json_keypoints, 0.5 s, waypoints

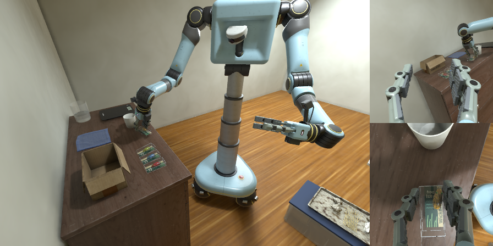R 401 -485 37, -18 -37 -91, -89 46 -2, 42. L 559 85 217, 17 -97 18, -91 -22 -35, 64. Camera 1094 -26 514, -83 -24 -50, -26 96 -4
{"right": {"points": [423.0, -440.0, 146.6, 428.7, -499.0, 37.8, 374.2, -470.4, 36.9]}, "left": {"points": [539.0, 200.9, 195.1, 520.9, 75.4, 202.4, 596.9, 94.0, 232.0]}}

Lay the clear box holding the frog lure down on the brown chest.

{"right": {"points": [423.4, -439.1, 131.3, 427.2, -498.1, 22.9, 375.5, -471.0, 22.0]}, "left": {"points": [538.6, 201.1, 194.2, 520.6, 75.5, 201.8, 596.5, 94.3, 231.5]}}
